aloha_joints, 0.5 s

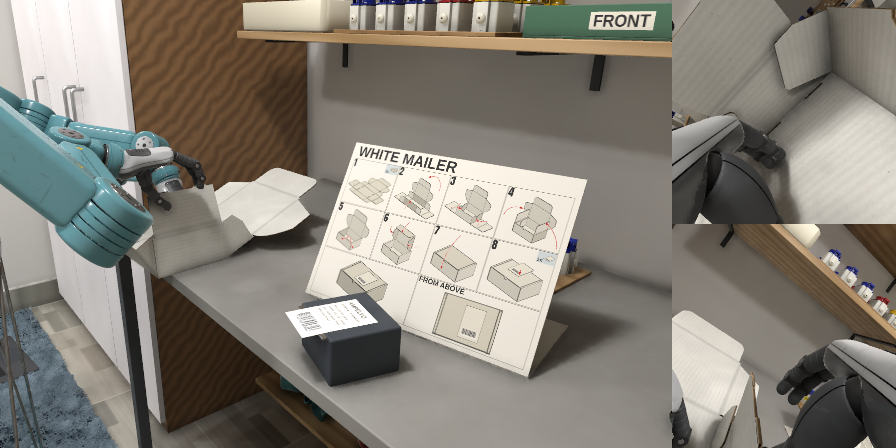R joints 44 31 -78 130 -26 -98 87, 456 -99 963, 55 2 -83, 82 -20 54, 58, tips 15 11 125, 21 84 126, 4 84 126. L joints 56 19 -69 72 75 -52 -44, 502 15 816, 6 -1 -100, -14 99 -2, 94, tips 15 8 124, 21 -102 125, 4 -102 125. Torso joints 335. Base. Camera 27 -1091 1269, 60 73 -33, 77 -63 2
[0.983, 0.327, -1.202, 1.261, 1.313, -0.907, -0.763, 0.98, 0.015, 0.008, 0.124, 0.021, -0.102, 0.125, 0.004, -0.102, 0.125, 0.776, 0.544, -1.358, 2.261, -0.452, -1.717, 1.521, 0.60, 0.015, 0.011, 0.125, 0.021, 0.084, 0.126, 0.004, 0.084, 0.126, 0.335, 0.000, 0.000, 0.000]

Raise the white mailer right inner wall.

[0.976, 0.320, -1.209, 1.240, 1.316, -0.910, -0.777, 0.83, 0.017, 0.004, 0.124, 0.021, -0.101, 0.125, 0.005, -0.099, 0.126, 0.651, 0.904, -1.384, 2.319, -0.634, -1.482, 1.764, 0.62, 0.016, 0.010, 0.125, 0.021, 0.084, 0.126, 0.004, 0.085, 0.126, 0.335, 0.000, 0.000, 0.000]
